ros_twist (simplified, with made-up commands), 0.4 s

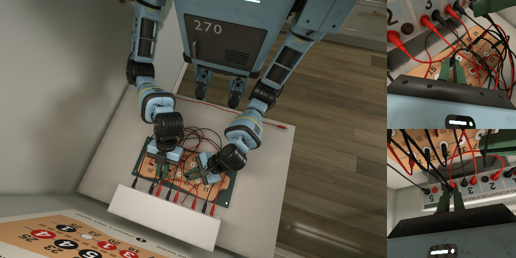R 559 -75 152, 69 0 -73, 0 100 0, 11. L 532 16 80, 46 -63 -63, -81 -59 0, 11. Base. Camera 580 85 836, -30 -14 -94, -31 95 -5

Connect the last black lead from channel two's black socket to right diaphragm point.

right_twist: {linear: {x: 0.000, y: 0.000, z: 0.000}, angular: {x: 0.00, y: 0.00, z: 0.00}}
right_gripper: {position: 0.000}
left_twist: {linear: {x: 0.002, y: -0.002, z: -0.005}, angular: {x: 0.00, y: 0.00, z: 0.00}}
left_gripper: {position: 0.000}
cmd_vel: {linear: {x: 0.000, y: 0.000}, angular: {z: 0.000}}
